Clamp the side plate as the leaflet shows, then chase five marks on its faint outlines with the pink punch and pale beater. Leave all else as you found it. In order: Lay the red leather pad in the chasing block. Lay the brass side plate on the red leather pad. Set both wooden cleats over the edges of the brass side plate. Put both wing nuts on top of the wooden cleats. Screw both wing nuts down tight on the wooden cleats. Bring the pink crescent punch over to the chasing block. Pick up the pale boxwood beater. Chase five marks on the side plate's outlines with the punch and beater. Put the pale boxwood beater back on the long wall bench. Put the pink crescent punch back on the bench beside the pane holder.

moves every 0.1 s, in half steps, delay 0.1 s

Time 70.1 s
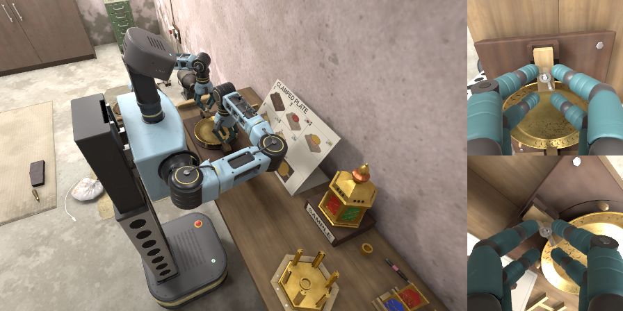C548 R492695457500600500404500529013t519485631i519514631m481514631r481486631e529649391 L467695513500600500590500544013t519514631i519486631m481486631r481514631e391645524

R499526498500480500500e501504497 L499526498500478500500
R501516497502560499500e499500498 L498516496502560499500e500508500
R501506497502622499500e499508498 L498506496502622499500e499506498
R499502498502650499500 L498500496502650499500
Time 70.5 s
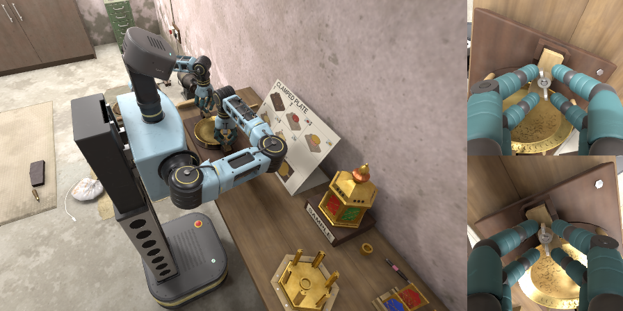C548 R492698457500600499400500502013t519485631i519514631m481514631r481486631e529649391 L467698513500600500574500567013t519514631i519485631m481486631r481514631e391645524

R499500498500660500500 L499500498500660500500i500501500
R499500498500662500500e498508501 L499500498500662500500
R501500497500664500500t499501500 L499500498500664500500
R499500498500664500500m500498499 L499498498500664500500i500502500r500499500
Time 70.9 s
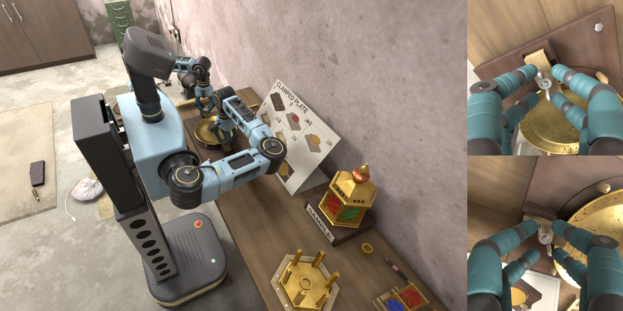C548 R492699457500600500435500576014t519485631i519514631m481516631r481486631e528651391 L467699513500600500599500489014t519514631i519484631m481486631r481515631e391646524

R499500498500664500500 L499500498500664500500
R499500498500664500500m500497499 L499500498500664500500e499504498
R498500496500664500500 L499500498500664500500r500498500
R500500496502664499500t500502500 L499500498500664500500i500503499
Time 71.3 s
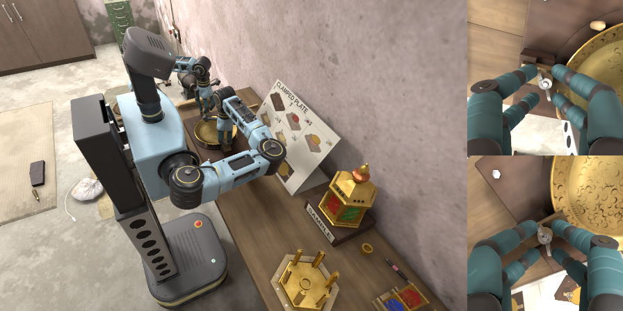C548 R492699457500600499519501598014t518485631i519514631m481515631r481486631e528653391 L467699513500600500554500416014t519514631i519484632m481486631r481516631e391646524

R499500498502664499500e497512499 L499498498500664500500
R499500498502664499500 L499498498500664500500r500497499e499500498
R499500498500664500500m500497500e502490499 L498498496500664500500
R499496498500652500500 L499496498500650500500
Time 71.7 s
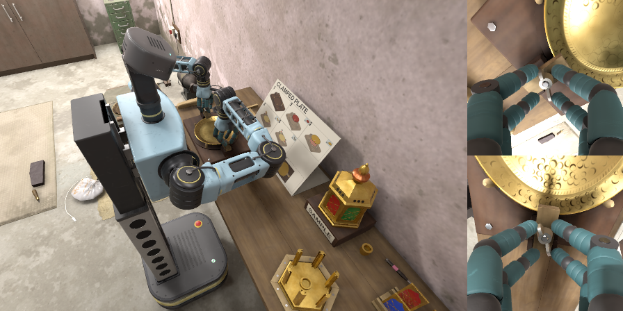C548 R492699457499600500588500547014t518485632i519514631m481515631r481486631e528656390 L467699513500600500467500405013t519514631i519485631m481486631r481516632e391646524

R501484497500588500500 L499484498500588500500r500497499
R499470498500512500500t501502499e502478504 L499470498500512500500r500496499
R498470496500434500500e504474500 L499470498500436500500
R498480496500384500500m500500499e502476504 L498480496500384500500
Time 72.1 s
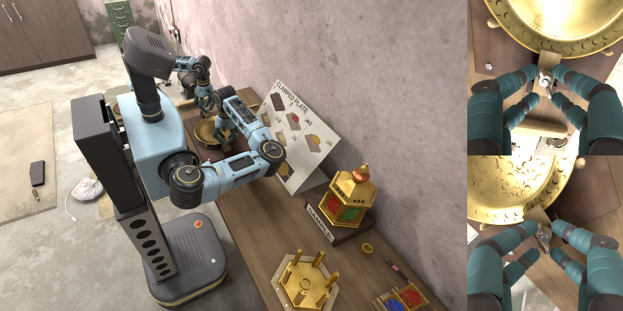C548 R492697457499600500600501491013t518485632i519514631m481513631r481486631e528654390 L467697513500600500421500438013t519514631i519486631m481486631r481515631e391646524

R498492496500354500500t500499500m500501500e504484498 L498492496500354500500i500499500r500501500
R499498498500342500500m500502500e501486502 L499498498500342500500
R499498498500338500500 L499498498502338499500
R499498498500338500500 L499498498502336499500
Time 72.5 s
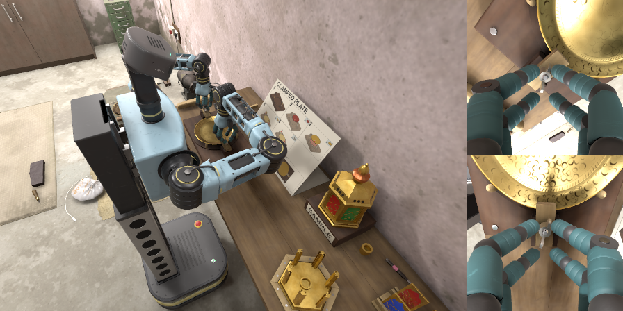C548 R492695457500600500582500557012t519486631i519514631m481513631r481486631e528651391 L467695513500600500479500402012t519514631i519486631m481486631r481513631e391646524

R499498498500336500500 L500498496502336499500
R501500497500336500500 L500498496500336500500
R501500497500336500500e499498498 L500498496500338500500e503506501
R501500497500336500500e502488499 L499498498500338500500
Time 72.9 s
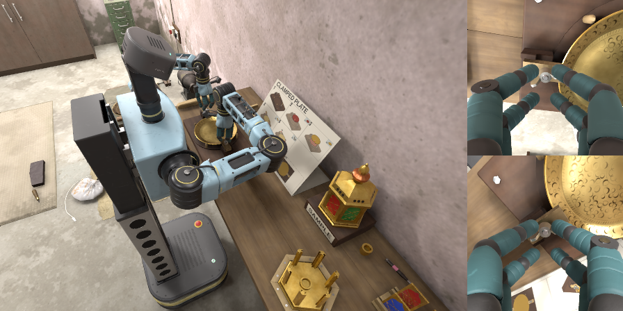C548 R492695457500600500507500600013t519486631i519514631m481514631r481486631e529649391 L467695513500600500563500422013t519514631i519486631m481486631r481514631e391645524

R498498496500336500500 L499498498500336500500
R498498496500336500500 L499498498500336500500
R496498497500338500500 L499500498500336500500
R499502498500342500500 L499502498500340500500
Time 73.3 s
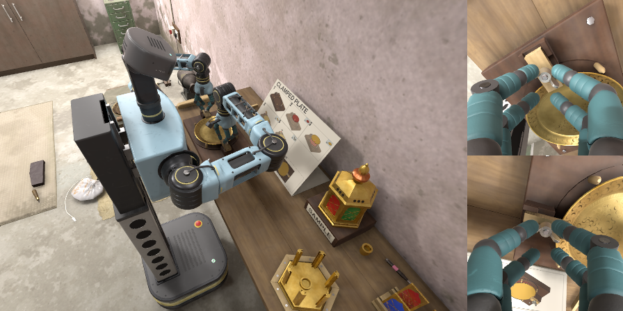C548 R492695457500600500426500568013t519486631i519514631m481514631r481486631e529648391 L467695513500600500600500501013t519514631i519486631m481486631r481514631e391646524

R499516498500362500500 L499514498500362500500
R499528498500398500500 L498526496500398500500
R498526496500478500500 L498526496500480500500
R498516496500560500500e497506504 L498516496500560500500
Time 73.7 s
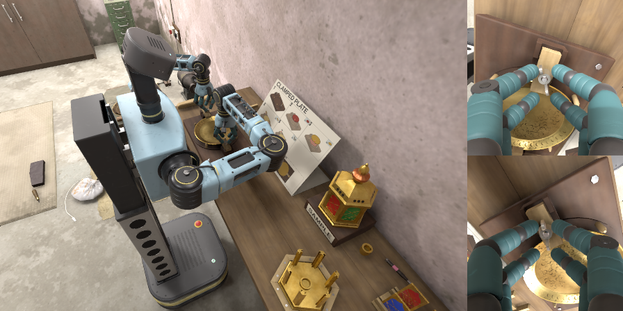C548 R492697457500600500400500497013t519486631i519514631m481514631r481486631e529649390 L467697513500600500571500571013t519514631i519486631m481486631r481514631e391646524

R499506498500620500500e497504504 L499506498500620500500
R499502498500650500500 L499502498502650499500e502504499
R501500497500660500500 L499500498502660499500
R501500497500662500500 L499500498502662499500
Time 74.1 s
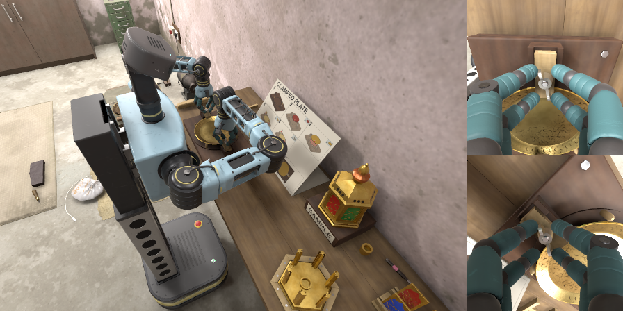C548 R492699457500600500408500540013t519485631i519514631m481516631r481486631e529650390 L467699513500600500594500533014t519514631i519485631m481486631r481515631e391645524

R501500497500664500500 L499500498500664500500
R499500498500656500500e499508498 L498500496500656500500i500502500
R499500498500614500500m500498499e497502499 L499498498500614500500e502504499
R499500498500566500500m500497499 L499498498500566500500
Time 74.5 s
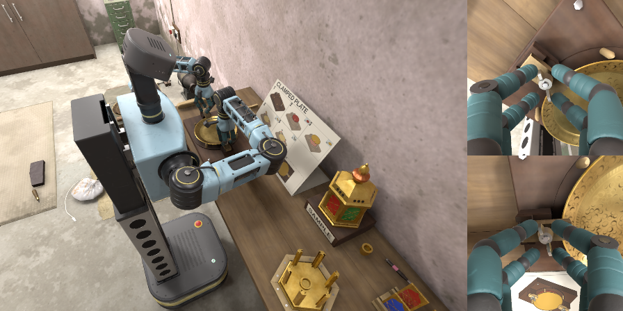C548 R492699457499600499473500596014t519485631i519514631m481516631r481486631e529652390 L467699513500600500585500448014t519514631i519484631m481486631r481516631e391646524

Lr500498500
Rt499502500
hold
Rm500497500 Lr500497499
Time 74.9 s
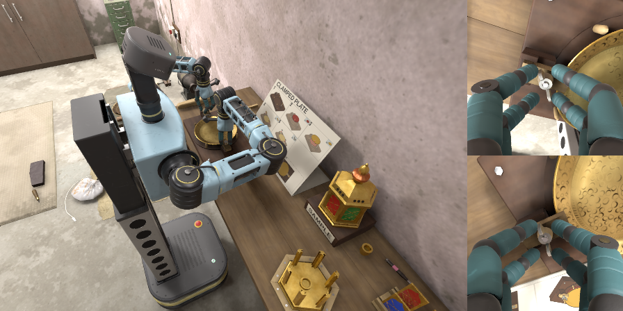C548 R492699457499600499502501600014t519485631i519514631m481515631r481486631e528652390 L467699513500600500567500426013t519514631i519485631m481486631r481516632e391646524

Li500502499
hold
Lr500497499
R498498496500502500500t501501499m500498499 L498500496502502499500
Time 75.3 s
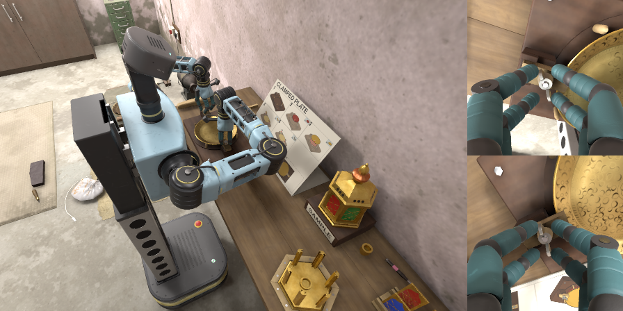C548 R492699457499600499502501600013t518486631i519514631m481514631r481486631e528652390 L467699513500600500567500426013t519514631i519485631m481486631r481515631e391646524

R498498496500536500500 L498500496502536499500
R498500496499584498500 L498498496502584499500r500497499
R498500496501626497500 L499498498500626500500
R499500498502650499500t500501500 L499498498500650500500
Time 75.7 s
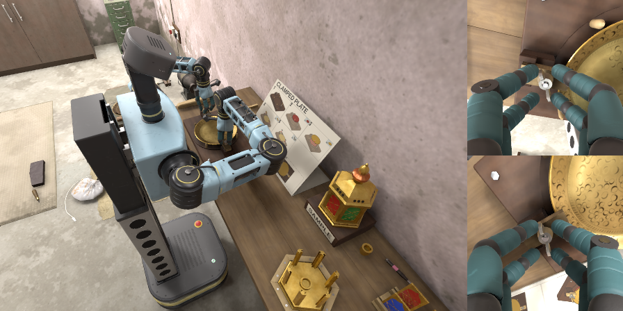C548 R492699457499600499518501598013t519486631i519514631m481514631r481486631e528652390 L467699513500600500555500416013t519514631i519486631m481486631r481515631e391646524

R499500498502660499500 L499498498500660500500
R499500498500664500500e497516499 L498500496500664500500
R499500498500664500500m500499499 L499500498500664500500
R499498498500662500500 L499500498500662500500r500497499
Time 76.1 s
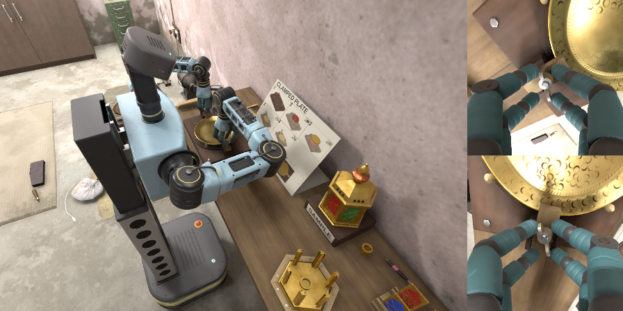C548 R492699457500600500585500553013t519485631i519514631m481514631r481486631e528655390 L467699513500600500474500403013t519514631i519486631m481486631r481515631e391646524

R499488498e499496503 L499488498
R499472498500536500500e505466502 L499472498500536500500
R499470498502456499500m500500501e507458501 L499468498500456500500i500501500
R500478496502396499500e504464503 L499476498500396500500e503502501
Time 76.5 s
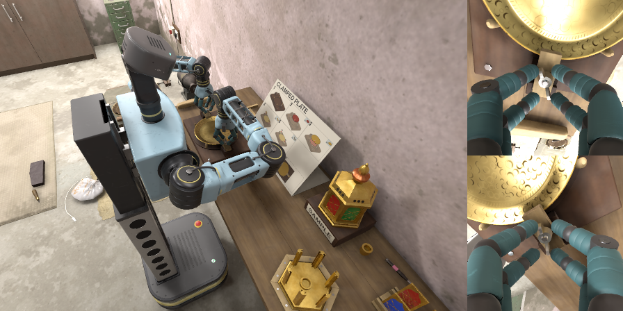C548 R492698457499600500599501489013t519485631i519514631m481514630r481486631e528655391 L467698513500600499420500440012t519514631i519486631m481486631r481514631e391645524

R500490496500360500500t500499500m500501501e503478501 L500488496500360500500i500499500r500501500e502506499
R498496496500344500500t500499500e501484502 L499496498500344500500
R499498498500338500500 L499498498500338500500
R499498498500338500500 L499498498500338500500
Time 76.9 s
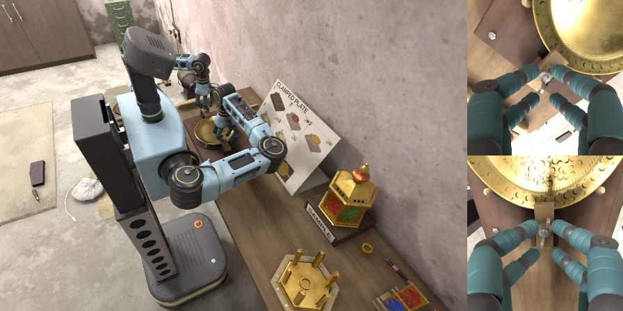C548 R492695457500600500586500551013t519486631i519514631m481514631r481486631e529650391 L467695513500600500472500404012t519514631i519486631m481486631r481513631e391646524

R499498498500336500500 L498498496500336500500
R499498498500336500500 L500498496500336500500
R499498498500336500500 L500498496500336500500
R499500498500336500500 L499500498500336500500
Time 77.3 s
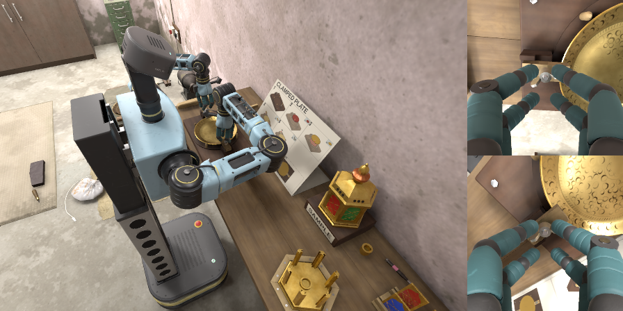C548 R492695457500600500514500599013t519485631i519514631m481514631r481486631e529649391 L467695513500600500558500418013t519514631i519485631m481486631r481514631e391645524

R498500496500338500500e501488502 L499500498501338502500e502502499
R498500496500338500500 L499498498501338502500
R498498496500336500500 L499498498500336500500
R499498498500336500500 L498498496500336500500
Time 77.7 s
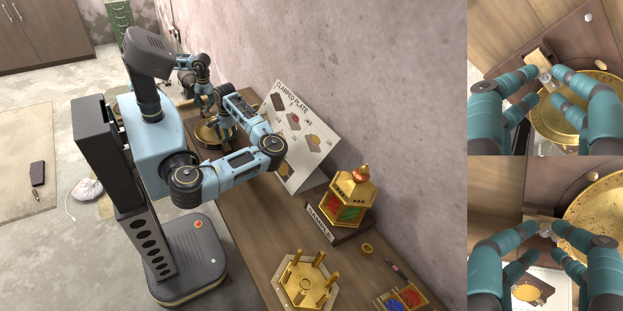C548 R492695457500600500431500573013t519485631i519514631m481514631r481486631e529648390 L467695513500600500600500494013t519514631i519485631m481486631r481514631e391645524

R499510498499354498500 L498510496500354500500
R499526498499382498500 L498526496500382500500
R498528496500454500500 L499528498500454500500
R500520496500538500500e501506497 L499520498500538500500
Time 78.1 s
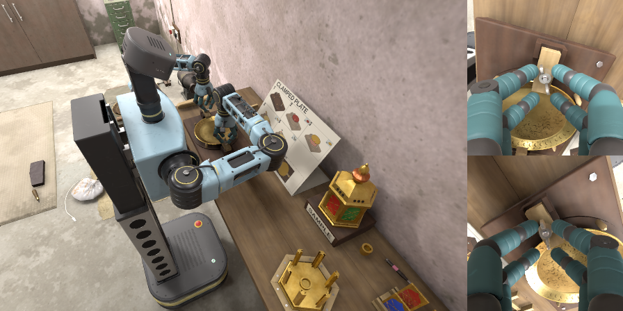C548 R492696457500600500400500500013t519485631i519514631m481514631r481486631e529648391 L467696513500600500573500569013t519514631i519485631m481486631r481514631e391645524

R501510497502606499500 L501508497500606500500e502504499
R501502497502644499500 L498502496500644500500e502504499
R499500498500658500500 L498500496502658499500
R499500498500662500500 L499500498502662499500i500501500
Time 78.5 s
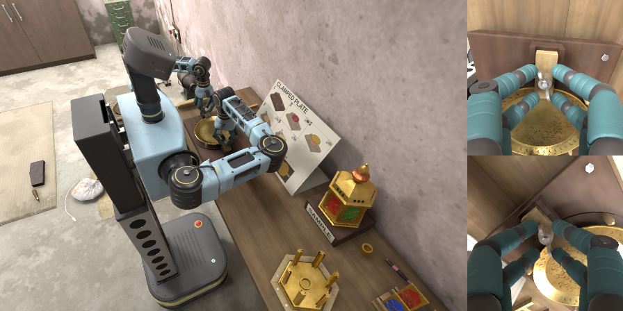C548 R492699457500600500406500534013t519485631i519514631m481516632r481486631e529649390 L467699513500600500592500539014t519514631i519485631m481486631r481515631e391646524

R499500498500664500500m500498499 L499500498502664499500r500499500
R499500498500664500500 L499498498500664500500
R499500498500664500500t500501500m500497499 L499498498500664500500i500502500
R499500498500664500500m500497499e499510498 L499498498500664500500r500498500e501504497
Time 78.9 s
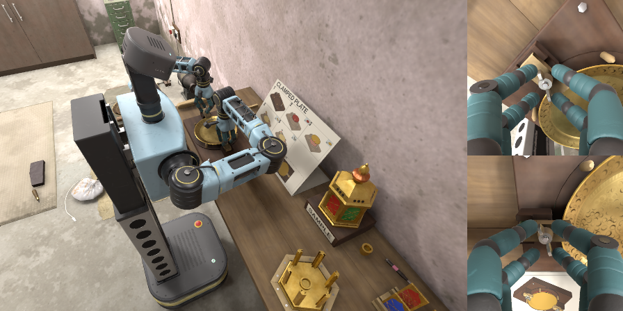C548 R492699457500600499468501595014t519485631i519514631m481516632r481486631e528651391 L467699513500600500588500453014t519514631i519484631m481486631r481516631e391646524

R499500498502664499500 L499500498500664500500i500503500
R498500496502664499500t500502500m500497499 L499500498500664500500r500497500
R500500496502664499500 L498500496500664500500
R500500496500664500500 L498500496500664500500r500497499
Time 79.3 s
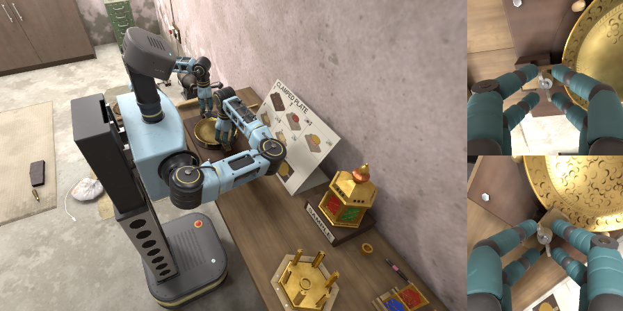C548 R492699457500600500554501584014t519484631i519514631m481515631r481486631e528653390 L467699513500600500518500402013t519514631i519485632m481486631r481516632e391646524

R501500497500664500500m500497499e496512502 L499500498500664500500i500502499r500497499
R499498498500660500500t500502499 L499498498500660500500
R499488498 L499486498500610500500
R499472498502536499500e503482501 L499472498500536500500
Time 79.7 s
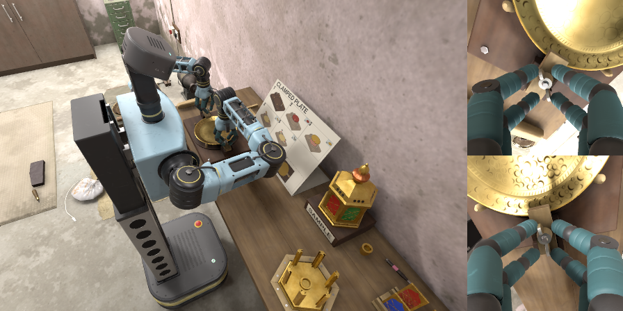C548 R492699457499600500599501511014t519485632i519514631m481514631r481486631e528656390 L467699513500600500435500424012t519514631i519486631m481486631r481515631e391645524

R499470498500456500500e505458502 L499470498500456500500e502502499
R499476498500396500500m500499499e505456502 L501478497500396500500e503506501
R498490496500362500500m500501500e504468500 L500488496500360500500i500499500r500500499
R499496498500346500500t500499501m500502501 L499494498500346500500r500501500
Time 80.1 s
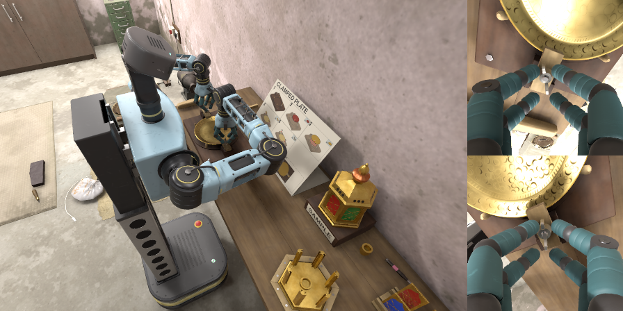C548 R492696457499600500599501512012t519487631i519514631m481512630r481486631e528651391 L467696513500600500436500423011t519514631i519487631m481486631r481513631e391646524

R498498496500374500500t500499500 L499498498500374500500
R499498498500422500500 L499498498502422499500
R499498498500464500500
hold
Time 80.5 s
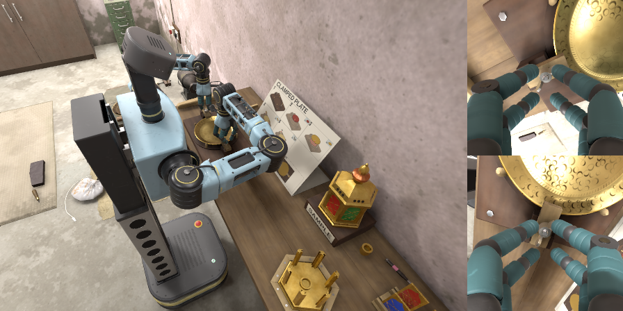C548 R492695457500600500568500574013t519486631i519514631m481514631r481486631e529649391 L467695513500600500501500400012t519514631i519486631m481486631r481514631e391646524

L498500496500496500500
hold
hold
R498500496500450500500 L499498498500450500500
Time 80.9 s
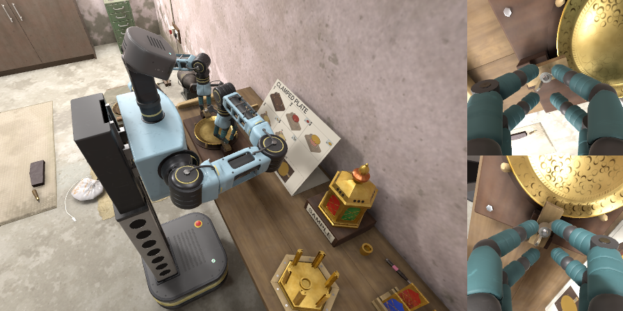C548 R492695457500600500564501577013t519486631i519514631m481514631r481486631e529649391 L467695513500600500507500400013t519514631i519486631m481486631r481514631e391646524

R498500496500400500500 L499498498500402500500
R498500496500360500500 L499498498500360500500
R499498498500344500500 L501498497500346500500
R499498498500340500500e499490503 L500498496500340500500
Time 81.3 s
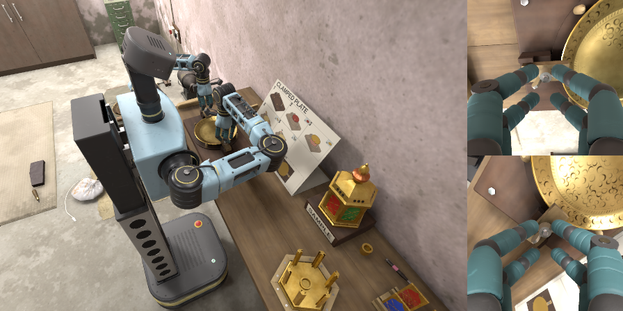C548 R492695457500600499528501596013t519486631i519514631m481514631r481486631e529649391 L467695513500600500545500411013t519514631i519486631m481486631r481514631e391645524

R499498498500338500500 L498498496500338500500e502502499
R501500497500338500500 L498498496500336500500
R500500496500336500500 L499498498500336500500
R500498496500336500500e499490503 L499498498500336500500
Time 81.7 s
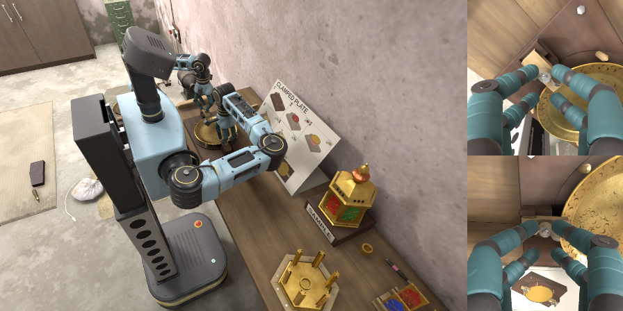C548 R492695457500600500444500583013t519486631i519514631m481514631r481486631e529648391 L467695513500600500598500478013t519514631i519486631m481486631r481514631e391645524

R498502496500340500500 L499502498501340502500
R499514498500362500500 L499514498501360502500e502502499
R499528498500398500500 L499528498500398500500e502506499
R499528498500478500500 L499526498500480500500e499506498
